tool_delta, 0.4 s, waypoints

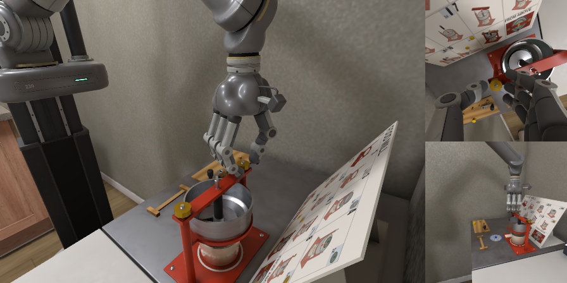R 53 230 424, 0 100 0, -91 0 -42, 34, tips 0 -30 175, 30 27 178, 0 27 178, -30 27 178. Base. Camera 426, -2 41 91, 100 5 0

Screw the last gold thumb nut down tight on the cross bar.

R500500504495502417499t500500500i500500500m500501500r500500500 B500500500
